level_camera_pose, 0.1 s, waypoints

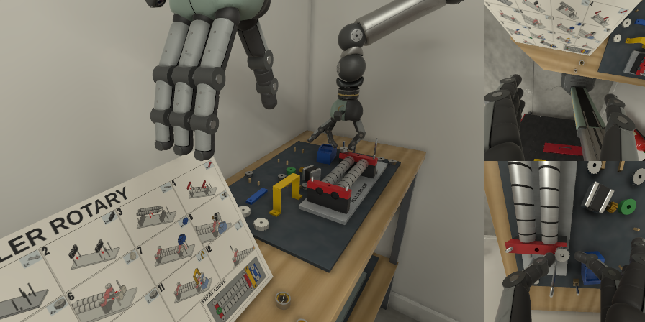R 299 360 848, -1 100 0, -86 -1 50, 30, tips 0 -24 144, 23 100 132, 0 24 147, -23 98 133. L -13 80 287, 0 100 1, 55 0 83, 126, tips 0 76 145, 23 -74 147, 0 -74 147, -23 -74 147. Base. Camera 473, -3 43 90, 100 6 0
R575590462499600500414499550030t500500500i500500500m500500500r500500500 L497520322500600501555500583126t500500500i500500500m500500500r500500500 B500500500

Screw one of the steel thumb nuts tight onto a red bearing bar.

R575590462499600500414499551038t500494501i500503498m500501500r500505496 L497520322500600500555500583126 B499500500
